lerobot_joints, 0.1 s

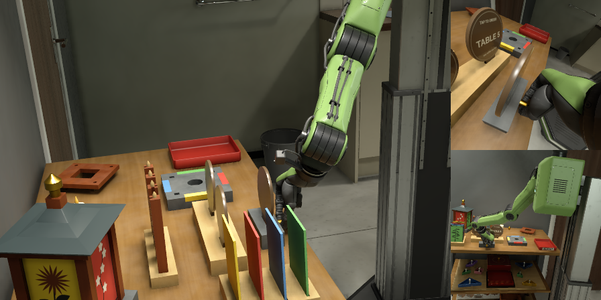R joints 25 27 40 -92 159, 386 -505 26, 14 -23 -96, -98 -16 -10, 4, tips 15 32 124, 16 58 125, 6 44 68, -10 40 59. Torso joints 862. Camera 1460 -637 603, -93 2 -36, 4 100 -6
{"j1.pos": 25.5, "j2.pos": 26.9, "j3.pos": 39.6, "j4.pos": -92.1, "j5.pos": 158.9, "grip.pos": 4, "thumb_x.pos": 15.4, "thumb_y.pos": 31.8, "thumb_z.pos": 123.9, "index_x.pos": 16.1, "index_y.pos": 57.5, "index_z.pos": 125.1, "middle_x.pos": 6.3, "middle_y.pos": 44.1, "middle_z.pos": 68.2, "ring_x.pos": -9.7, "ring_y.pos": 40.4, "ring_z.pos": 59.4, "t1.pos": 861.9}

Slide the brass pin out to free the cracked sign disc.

{"j1.pos": 24.0, "j2.pos": 26.2, "j3.pos": 42.6, "j4.pos": -93.8, "j5.pos": 159.8, "grip.pos": 0, "thumb_x.pos": 16.3, "thumb_y.pos": 42.4, "thumb_z.pos": 120.7, "index_x.pos": 17.7, "index_y.pos": 47.2, "index_z.pos": 121.6, "middle_x.pos": 6.3, "middle_y.pos": 44.1, "middle_z.pos": 65.6, "ring_x.pos": -9.7, "ring_y.pos": 41.4, "ring_z.pos": 56.9, "t1.pos": 861.9}
